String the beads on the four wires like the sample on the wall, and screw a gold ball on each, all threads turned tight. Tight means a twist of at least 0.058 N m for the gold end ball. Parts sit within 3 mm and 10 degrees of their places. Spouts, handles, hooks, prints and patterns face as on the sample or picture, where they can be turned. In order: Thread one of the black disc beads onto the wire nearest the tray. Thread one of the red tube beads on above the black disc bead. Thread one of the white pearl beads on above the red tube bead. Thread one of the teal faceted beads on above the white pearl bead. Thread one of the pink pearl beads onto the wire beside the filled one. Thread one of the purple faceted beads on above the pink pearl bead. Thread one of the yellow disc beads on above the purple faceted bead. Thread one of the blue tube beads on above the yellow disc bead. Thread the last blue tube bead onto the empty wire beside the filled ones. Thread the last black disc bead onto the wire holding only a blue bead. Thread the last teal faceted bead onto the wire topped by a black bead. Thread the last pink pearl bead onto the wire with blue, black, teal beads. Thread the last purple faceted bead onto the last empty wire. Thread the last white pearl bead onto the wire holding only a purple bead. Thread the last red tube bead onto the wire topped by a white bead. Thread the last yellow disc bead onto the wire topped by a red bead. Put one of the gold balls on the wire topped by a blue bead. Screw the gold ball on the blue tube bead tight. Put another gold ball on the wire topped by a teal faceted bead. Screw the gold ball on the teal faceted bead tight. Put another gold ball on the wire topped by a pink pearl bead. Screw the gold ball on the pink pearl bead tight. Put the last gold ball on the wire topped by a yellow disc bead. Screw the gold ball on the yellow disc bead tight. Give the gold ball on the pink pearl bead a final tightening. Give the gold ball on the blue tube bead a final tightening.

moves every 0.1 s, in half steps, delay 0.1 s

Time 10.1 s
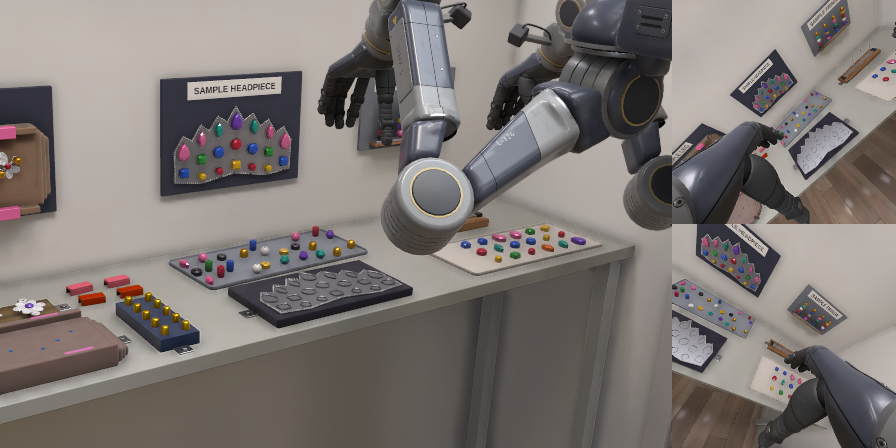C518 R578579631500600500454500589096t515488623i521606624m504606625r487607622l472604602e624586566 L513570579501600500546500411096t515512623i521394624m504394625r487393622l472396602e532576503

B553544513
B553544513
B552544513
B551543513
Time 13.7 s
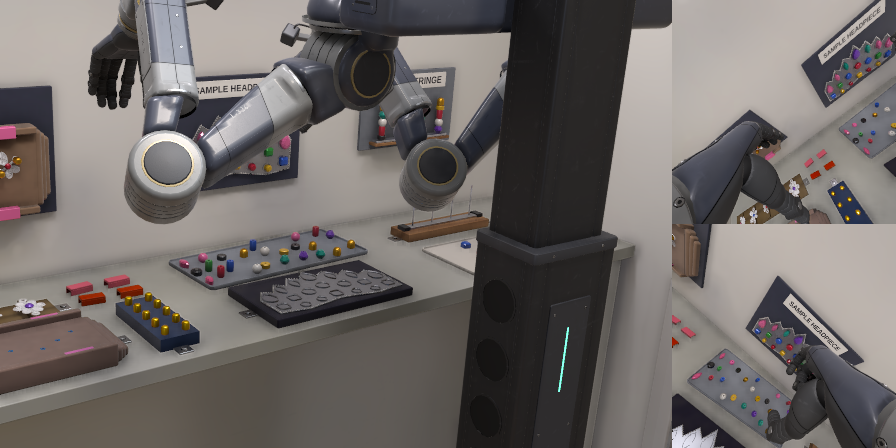C518 R487585643499600501429499570033t517513614i516579610m506544574r491540566l479539560e544589588 L431570593501600500556500417096t515512623i521394624m504394625r487393622l472396602e455576520

R477540493500482503500t500510496i501491499
R476540498502482501500t501510499i501495500e513526519
R476540501502484501500t500503500i500496500
R476540503500486503500
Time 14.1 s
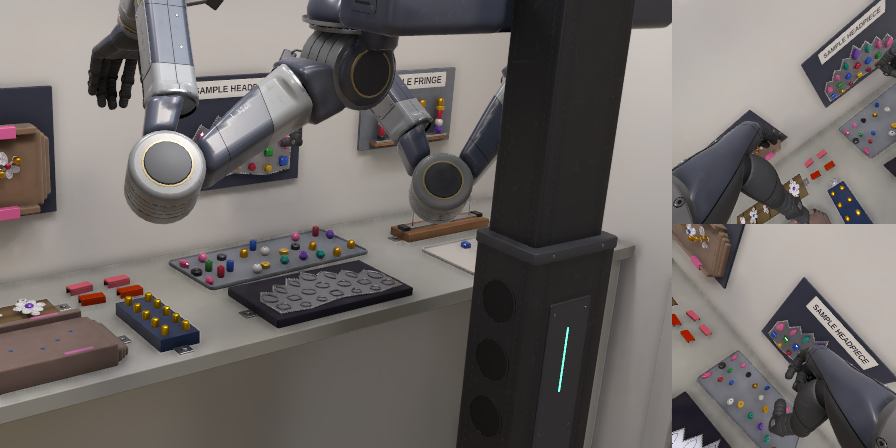C518 R481595642498600502420497559017t517524607i517569608m506544574r491540566l479539560e548595590 L431570593501600500556500417096t515512623i521394624m504394625r487393622l472396602e455576520

R478540505500486503500t500499500
R478542508500486503500t500502500
R478540508500486503500t500502499i501496499m500500499r500500499l500500499
R478542508502488501500t500502500i500500499m500500501r499500500
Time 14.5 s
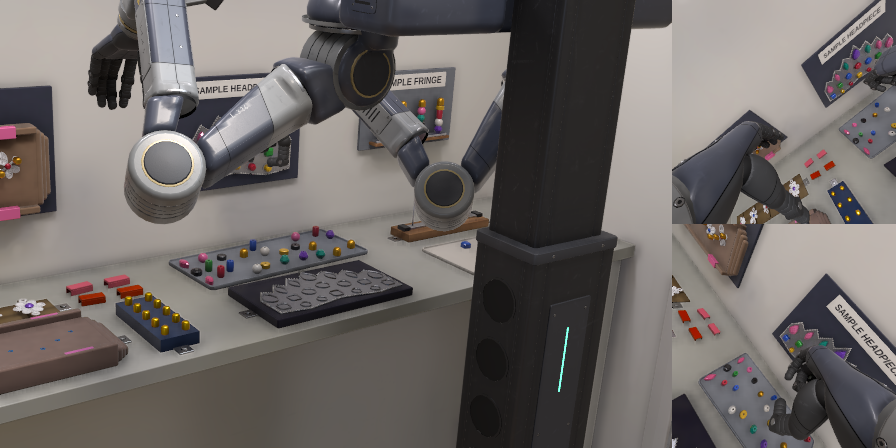C518 R475604643497600502414496550016t517525607i517568608m506544574r491540566l479539560e550599594 L431570593501600500556500417096t515512623i521394624m504394625r487393622l472396602e455576520

R478542510502490501500t500501500i500501500m500500501
R480542512499490502500m500500501
R478540510499490502500
R480540512502492501500e501504508
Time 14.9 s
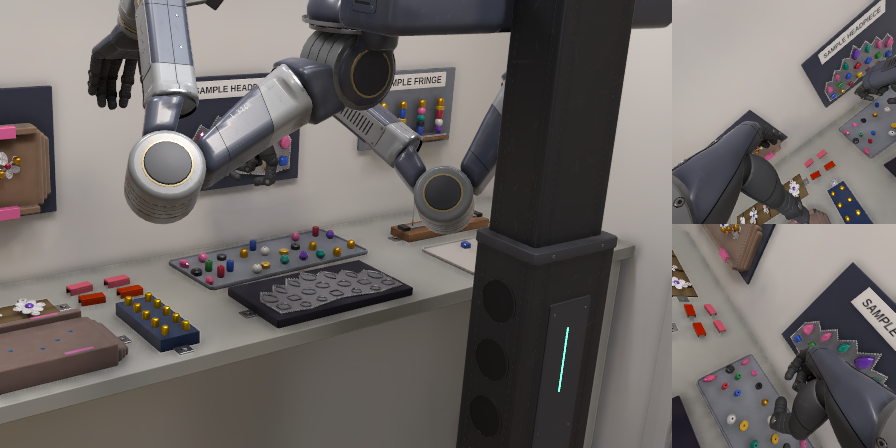C518 R469614646496600501410496543015t517526607i517568608m506544575r490540566l479539559e551601597 L431570593501600500556500417096t515512623i521394624m504394625r487393622l472396602e455576520

R482542511502492501500e502504507
R482542511500492503500
R484542513500494503500
R484542513502494501500
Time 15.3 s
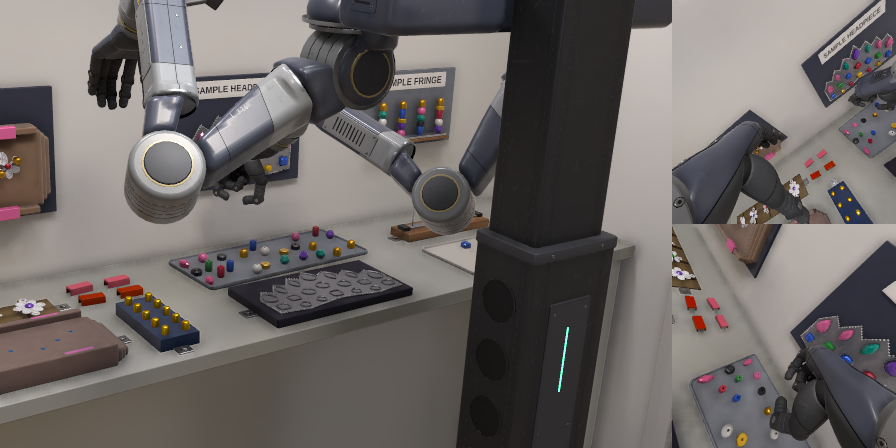C518 R464624648496600502407495537015t517526607i517568608m506544575r490540566l479539559e551602600 L431570593501600500556500417096t515512623i521394624m504394625r487393622l472396602e455576520

R484544513502494501500
R485544511
R491546511499498502500
R492546509499498502500
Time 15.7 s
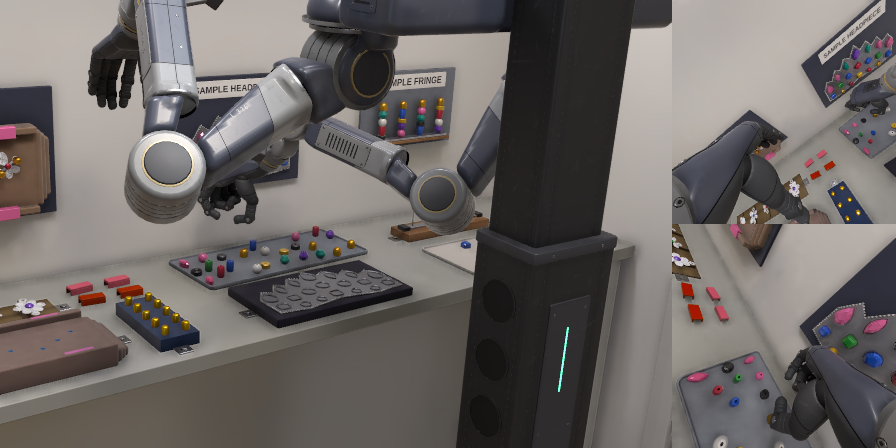C518 R460634651495600502406495534015t517526607i517568608m506544575r490540566l479539559e552604603 L431570593501600500556500417096t515512623i521394624m504394625r487393622l472396602e455576520

R495538509
R499526504
R502514501
hold
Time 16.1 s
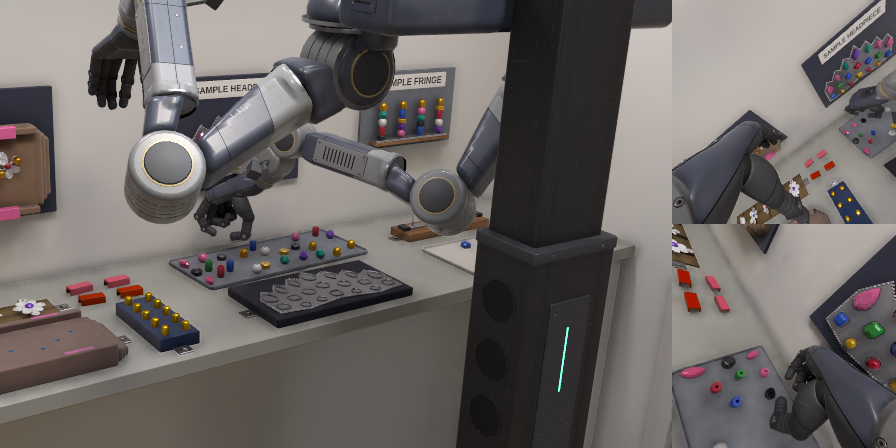C518 R459642653495600501406495533015t517526607i517568608m506544575r490540566l479539559e552605605 L431570593501600500556500417096t515512623i521394624m504394625r487393622l472396602e455576520

hold
R503498500
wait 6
R504496498
hold
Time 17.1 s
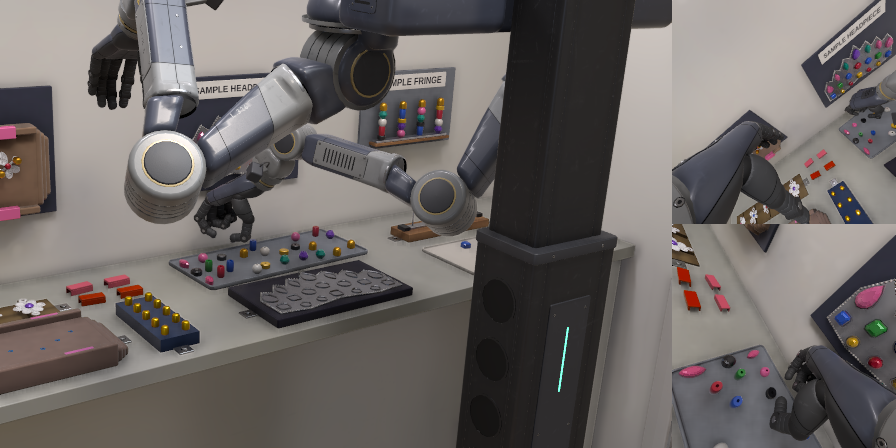C518 R459642653495600502406495533015t517526607i517568608m506544575r490540566l479539559e552605605 L431570593501600500556500417096t515512623i521394624m504394625r487393622l472396602e455576520

R504498498
hold
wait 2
Re504506511
Re511514527
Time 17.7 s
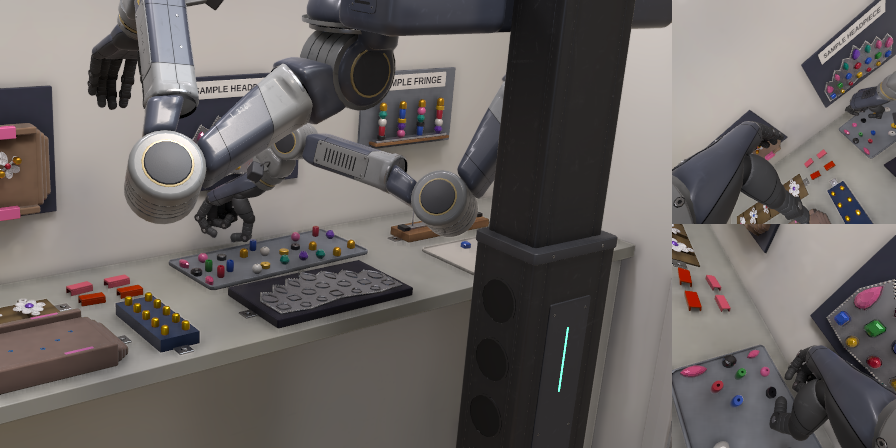C518 R459642652495600502406495533015t517526607i517568608m506544575r490540566l479539559e553605605 L431570593501600500556500417096t515512623i521394624m504394625r487393622l472396602e455576520

Re516516534
Re514516536
R503500500500498500500e514514536
Re512512536
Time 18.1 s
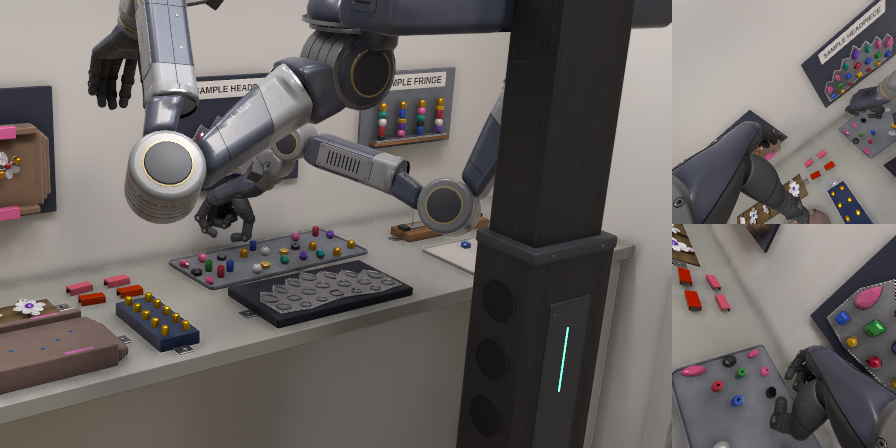C518 R459642652495600502406495533015t517526607i517568608m506544575r490540566l479539559e556609612 L431570593501600500556500417096t515512623i521394624m504394625r487393622l472396602e455576520

Re513510534
Re511508533
Re510506535
Re510504532
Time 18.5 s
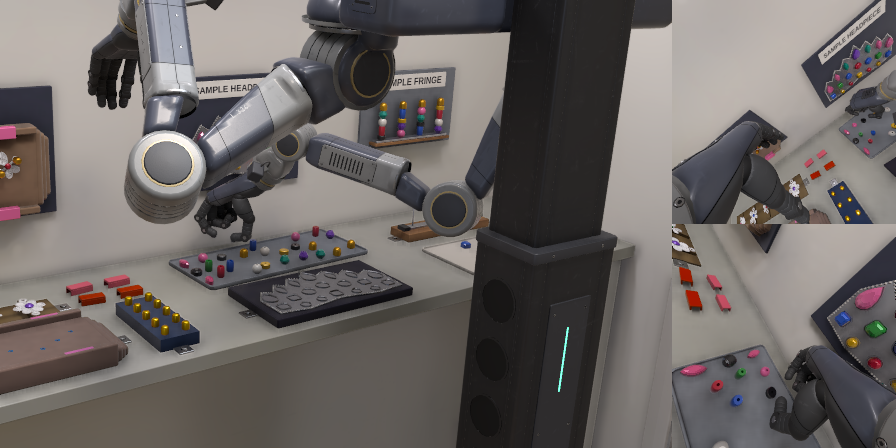C518 R459642653495600502406495532015t517526607i517568608m506544575r490540566l479539559e558611620 L431570593501600500556500417096t515512623i521394624m504394625r487393622l472396602e455576520

hold
hold
R503498497
hold
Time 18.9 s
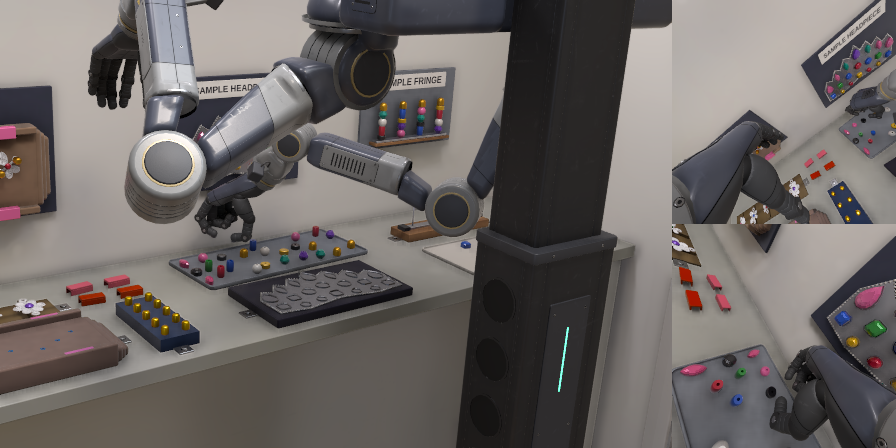C518 R459642653495600502406495532015t517526607i517568608m506544575r490540566l479539559e560612624 L431570593501600500556500417096t515512623i521394624m504394625r487393622l472396602e455576520

hold
R499516502
R494534500
R496540502500502500500
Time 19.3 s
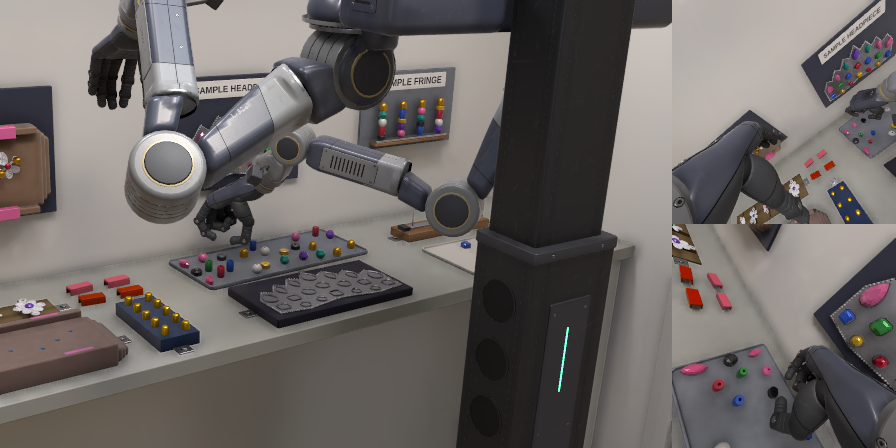C518 R459645653495600502406495532015t517526607i517568608m506544575r490540566l479539559e560612624 L431570593501600500556500417096t515512623i521394624m504394625r487393622l472396602e455576520

R500536500t500504500i500496500
R503526500t501505500i501495500
R503514500
R503504500i501495500
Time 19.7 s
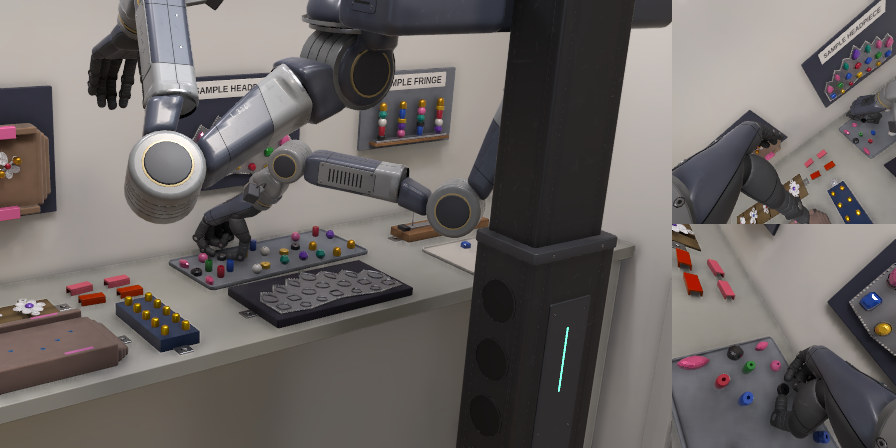C518 R458652653495600502406495533009t517530607i518564608m506543575r490540566l479539559e560612624 L431570593501600500556500417096t515512623i521394624m504394625r487393622l472396602e455576520

Ri500495500
Rt500502500i500495500
Rt500499499i500499499
Rt500501498i500498498m500500498r500500498l500500499
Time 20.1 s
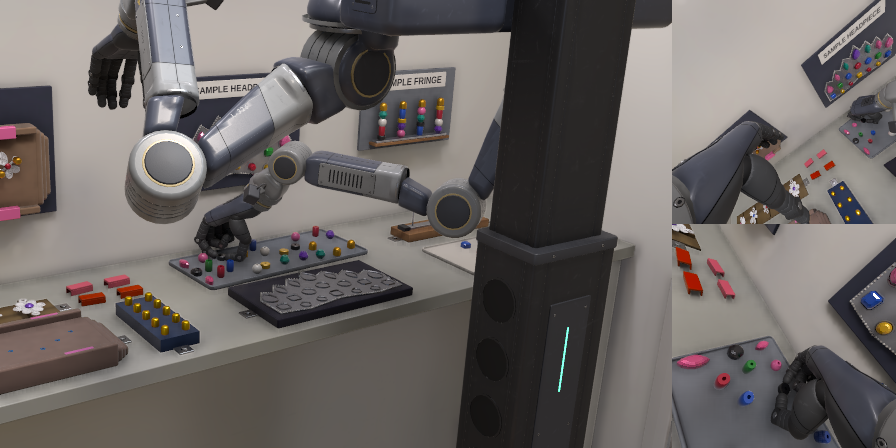C518 R458652653495600502406495533006t517531607i518560608m506543575r490540566l479539559e561612624 L431570593501600500556500417096t515512623i521394624m504394625r487393622l472396602e455576520

Rt500502498m500500497r500500497l501500497
R503496500t500502500m500500497
R506478500i500498500m500500497r500500497
R513456506m500500497l500501498
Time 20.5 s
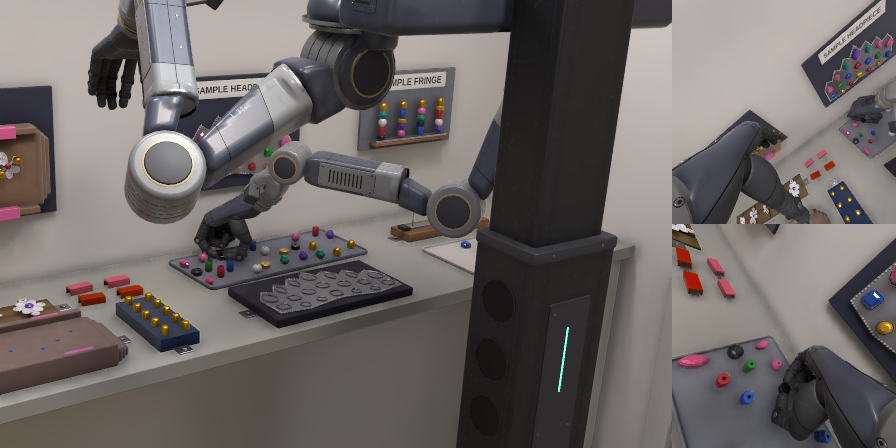C518 R458651653495600502406495533006t517531606i518561607m506544572r490540563l479539557e561612624 L431570593501600500556500417096t515512623i521394624m504394625r487393622l472396602e455576520

R543440521m500500497r500501498
R573434538500502500500
R595440549
R605452555500502500500
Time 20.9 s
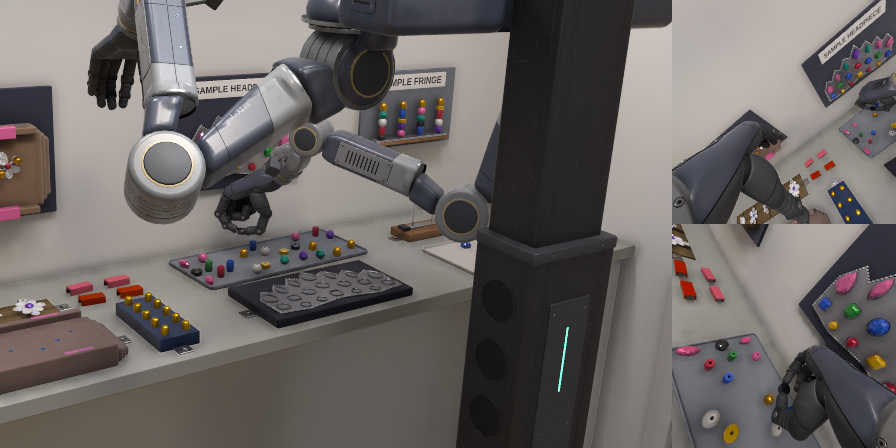C518 R469638659495600502406494534006t517531606i518561608m506544569r490541561l479540555e565614624 L431570593501600500556500417096t515512623i521394624m504394625r487393622l472396602e455576520

R610462556500504500500t501502499i501496499m500500499r500500499
R611470557i501495498l500500499
R611474557498502499500t500503499m500501498r500501498
R613478559498502499500t500504498m500501498r500501498l500501498
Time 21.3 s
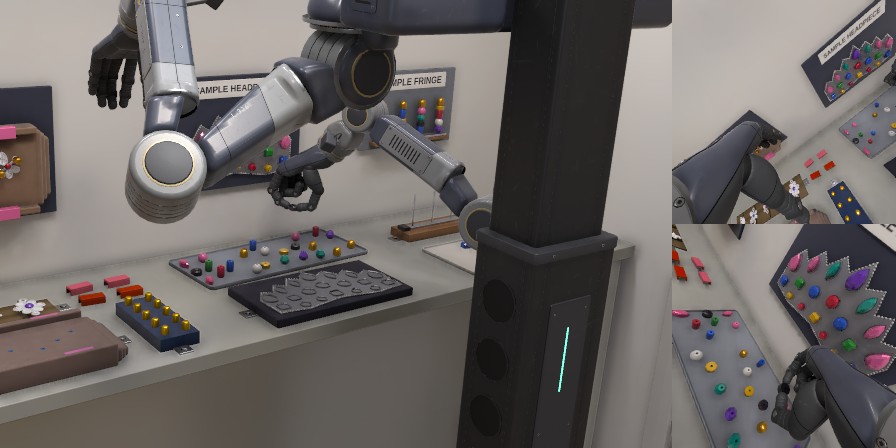C518 R493631672494600502407494536005t518531607i518560608m506544568r490541560l478540555e576618625 L431570593501600500556500417096t515512623i521394624m504394625r487393622l472396602e455576520

R614482560498504499500m500501498r500501498
R614484560m500500498r500501498
R613486559500502500500
R613490559500504500500
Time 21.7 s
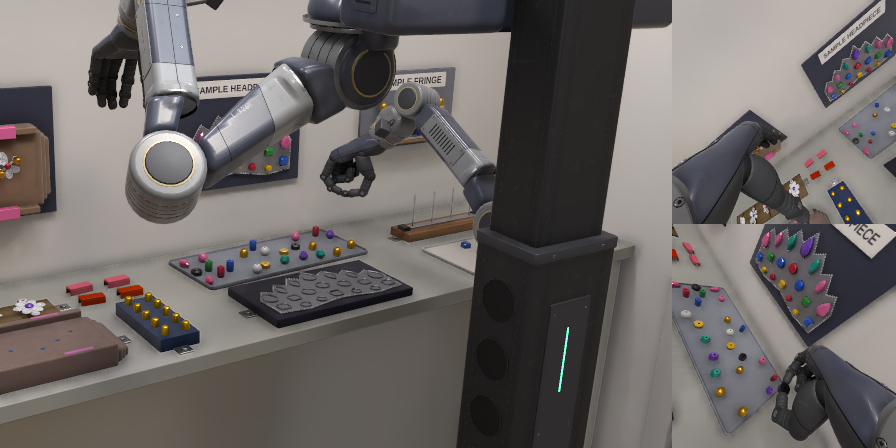C518 R518627685495600502408494538005t518532607i518560608m506545565r490542558l478541553e583620626 L431570593501600500556500417096t515512623i521394624m504394625r487393622l472396602e455576520

R613492559
R610494556
R595498549501502498500e485496521
R577504539501504498500
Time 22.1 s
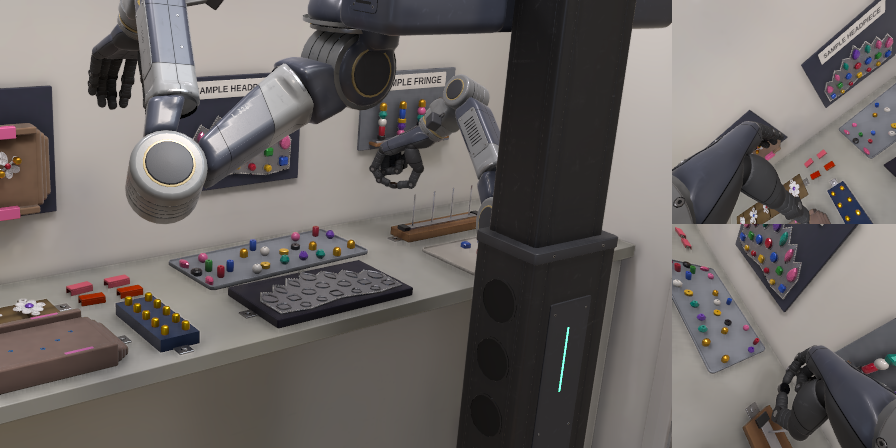C518 R542625698494600502408494540005t518532607i518560608m506544565r490542558l478541553e584620628 L431570593501600500556500417096t515512623i521394624m504394625r487393622l472396602e455576520

R550506524
R528506513
hold
hold
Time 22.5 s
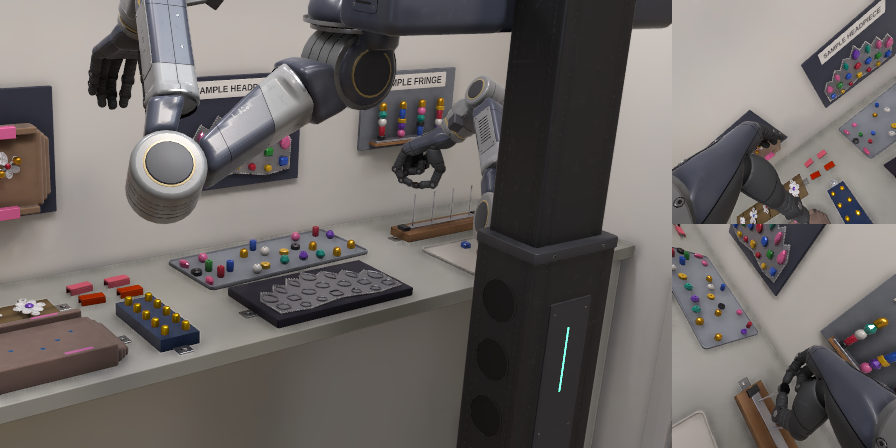C518 R551627703495600503409494541005t518532607i518560608m506544565r490542558l478541553e583619631 L431570593501600500556500417096t515512623i521394624m504394625r487393622l472396602e455576520

R501500498
hold
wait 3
R503508500
R503518500497500500500
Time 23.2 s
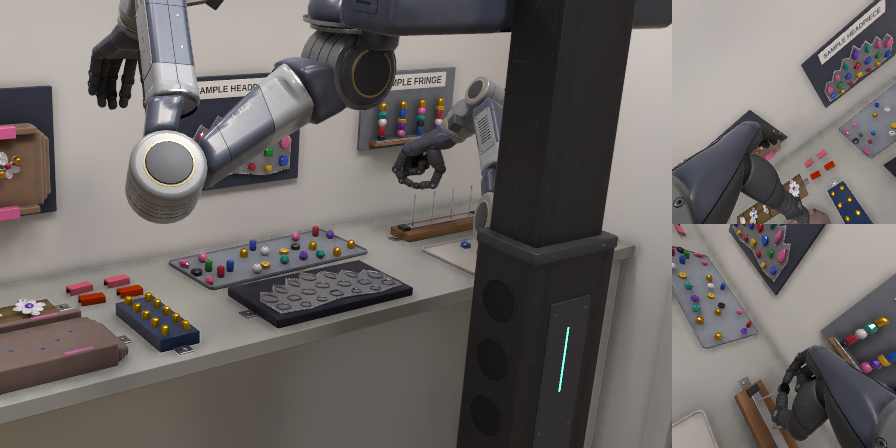C518 R551627703495600503409494541005t518532606i518560608m506544565r490542558l478541553e583619631 L431570593501600500556500417096t515512623i521394624m504394625r487393622l472396602e455576520

R502522501
R503522500
R501528498
R501538498
